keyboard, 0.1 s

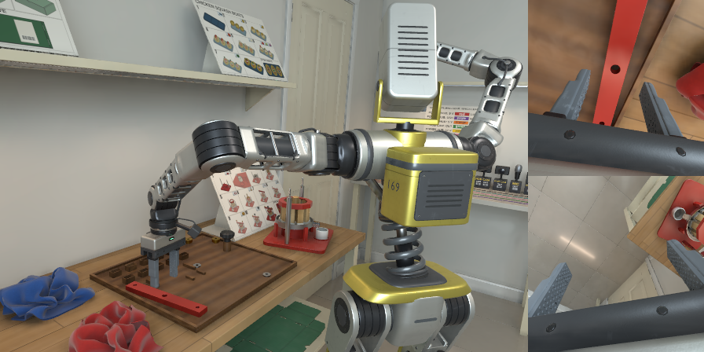R 503 4 1338, 0 100 0, -97 0 -26, 110. L -234 448 891, 0 100 -1, -47 0 -88, 58. Base. Camera 522, 1 20 98, 100 -4 0

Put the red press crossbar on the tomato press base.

L> d1 f9 w1 x19
